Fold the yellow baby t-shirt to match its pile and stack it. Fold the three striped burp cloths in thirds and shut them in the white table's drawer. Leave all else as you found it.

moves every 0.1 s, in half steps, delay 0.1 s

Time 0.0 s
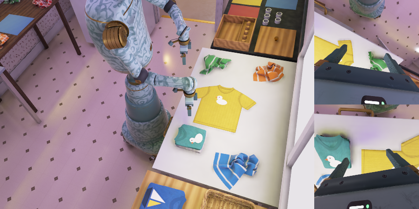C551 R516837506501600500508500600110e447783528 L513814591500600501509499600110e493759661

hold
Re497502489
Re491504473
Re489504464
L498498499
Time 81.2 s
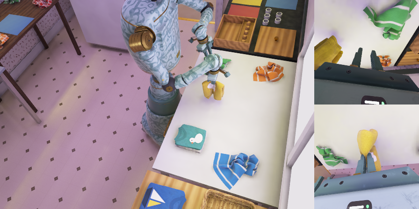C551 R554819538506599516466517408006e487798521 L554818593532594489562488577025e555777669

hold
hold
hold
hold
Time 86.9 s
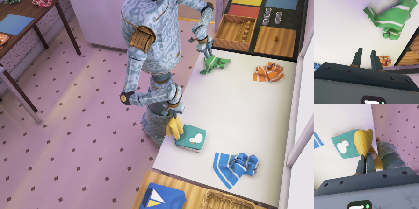C551 R492817475497600501406497534005e430789494 L554818593532594489562488577025e555777669

hold
hold
hold
hold
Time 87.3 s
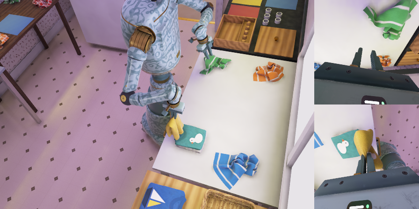C551 R492817475497600501406497534005e430789494 L554818593532594489562488577025e555777669

hold
hold
hold
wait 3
R500510500499502502500
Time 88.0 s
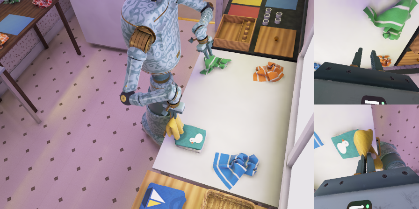C551 R492817475497600501406497534005e430789494 L554818593532594489562488577025e555777669

R502522499
R509526496503502505500
R518522495504500509500
R528516489503500511500
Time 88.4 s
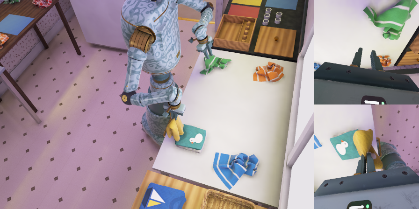C551 R493821475495600502407494535005e432791495 L554818593532594489562488577025e555777669

R535512487503500511500
R539510486506500510500
R542510485506500510500
R540510484505502512500
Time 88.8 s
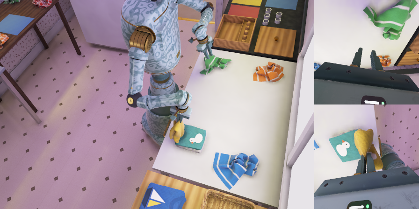C551 R500824472486599505407485534005e441789489 L554818593532594489562488577025e555777669

R537512485503502511500
R535512487503500511500
R535514487503500511500
R533514486503500511500
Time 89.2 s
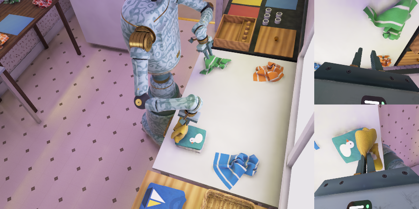C551 R508827469477597508409475534005e452786483 L554818593532594489562488577025e555777669

R534518489506500510500
R532520488506500510500
R532520488503500511500
R530522488503500511500
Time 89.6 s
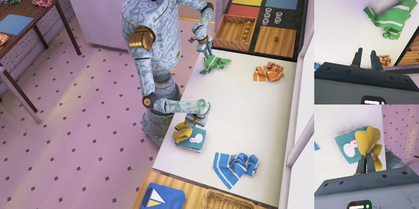C551 R515831466469594512412466533005e464784482 L554818593532594489562488577025e555777669

R530524490504500509500
R530526490504500509500
R528526489503500511500
R527528491503500511500
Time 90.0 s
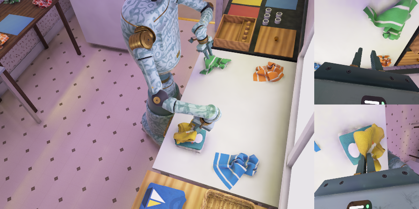C551 R522836464461591515415458532005e477783484 L554818593532594489562488577025e555777669

R525528491503500511500
R521522493502498507500
R514514496501498504500
R506508500
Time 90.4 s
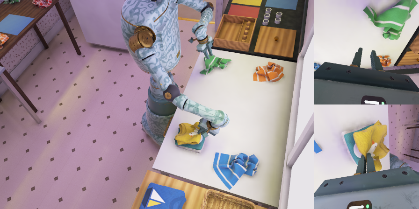C551 R527842462454587518419451531005e492779489 L555818593532594489562488577025e555777669

hold
hold
hold
R500504500e505504504 L500504500
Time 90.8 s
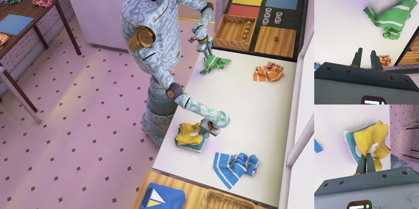C551 R528843462453587517419450531005e495778490 L554818593532594489562488577025e555777669

R500518500e516526519 L500518500e506514500
R500534500e522548533 L499534502e511526499
R499542502501500502500e527558539 L499540502e513534499
R499534502e529552537 L500534500e511532497
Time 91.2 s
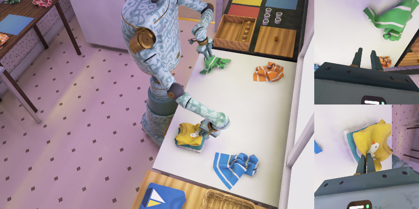C551 R528847462454587518419451531005e497783494 L554822593532594489562488577025e556780669

R499518502e529530537 L500520500e509518498
Re524508527
hold
L498498499
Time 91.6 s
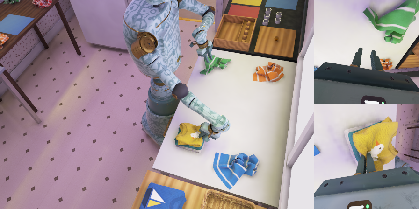C551 R528851462453587518419450531005e503790501 L555827593532594489562488577025e558784668

hold
hold
hold
hold
R500500500499500498527
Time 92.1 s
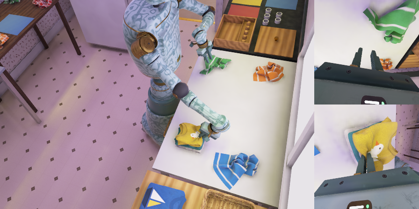C551 R528851462453586518419450531005e503790501 L554827593532594489562488577025e558784668

R502500499499498496500
R506498500497498495500
R509496498498500493500
R509498498498500493500
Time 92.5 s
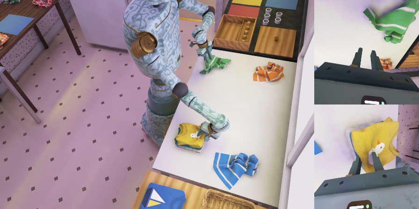C551 R530851461456588516417453531032e502791502 L554827593532594489562488577025e558784668

R507498496498500493500
R505498497498500493500
R504498499
R502498501499500498500
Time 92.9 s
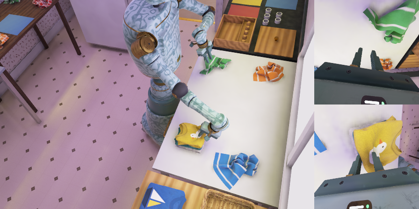C551 R531851461460590515415457531032e502792503 L554827593532594489562488577025e558784668

hold
hold
hold
R505500497497500495500
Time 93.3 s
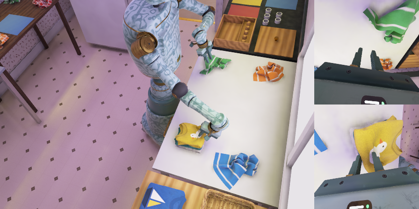C551 R531851461461591515415458532032e502792504 L554827593532594489562488577025e558784668

R514498494496500491500
R521498491494500484500
R525496491493500479500
R525492491492500477500
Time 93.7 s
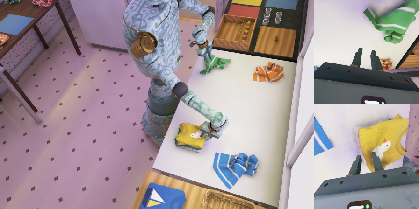C551 R535850459469594512412467533032e502793505 L554827593532594489562488577025e558784668

R525486491490500476500
R521480493490500476500
R516474496490500476500
R508466500492500477500
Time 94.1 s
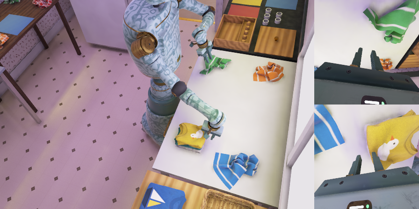C551 R540847458485599505407485534032e501796509 L555827593532594489562488577025e558784668

R502462507493500479500
R495456511493500479500
R491454516493500481500e473524524
R489458518494500486500e474520518
